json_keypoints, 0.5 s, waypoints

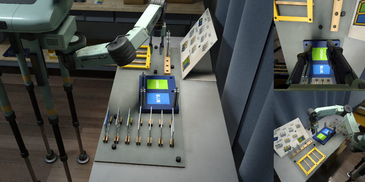R 631 137 1008, -1 -1 -100, 100 4 -1, 37. Base. Camera 636 -1171 1767, -6 78 -62, 100 8 0
{"arm": {"points": [631.9, 137.4, 1128.5, 602.5, 135.5, 1008.7, 659.9, 137.8, 1008.3]}, "base": [0.0, 0.0, 0.000]}

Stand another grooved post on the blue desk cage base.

{"arm": {"points": [693.2, 318.5, 1119.4, 664.8, 318.5, 999.4, 722.3, 318.9, 999.5]}}
